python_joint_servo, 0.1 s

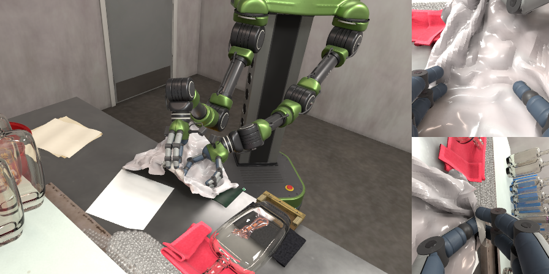R joints 35 37 99 19 -110 -7, 689 -550 874, 91 -19 -36, 31 -24 92, 0, tips 0 -4 145, 12 3 146, -12 2 147. L joints -49 55 36 57 -39 34, 638 -474 777, 72 -61 -33, -68 -73 -12, 82, tips 0 49 146, 12 -52 146, -12 -48 147. Torso joints 335. Camera 1350 -570 1403, -83 13 -55, 11 99 7
right.servo_j([0.619, 0.648, 1.726, 0.326, -1.922, -0.128])
right.gripper.move(0.000)
right.move_thumb(0.000, -0.004, 0.145)
right.move_index(0.012, 0.003, 0.146)
right.move_middle(-0.012, 0.002, 0.147)
left.servo_j([-0.850, 0.961, 0.625, 1.001, -0.685, 0.601])
left.gripper.move(0.082)
left.move_thumb(0.000, 0.049, 0.146)
left.move_index(0.012, -0.052, 0.146)
left.move_middle(-0.012, -0.048, 0.147)
torso.move(0.335)

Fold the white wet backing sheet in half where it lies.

right.servo_j([0.647, 0.638, 1.741, 0.346, -1.927, -0.155])
right.move_thumb(0.000, 0.017, 0.133)
right.move_index(0.012, -0.012, 0.138)
right.move_middle(-0.012, -0.016, 0.137)
left.servo_j([-0.892, 0.950, 0.645, 0.917, -0.624, 0.703])
left.gripper.move(0.105)
left.move_thumb(0.000, 0.064, 0.143)
left.move_index(0.012, -0.055, 0.146)
left.move_middle(-0.012, -0.061, 0.145)
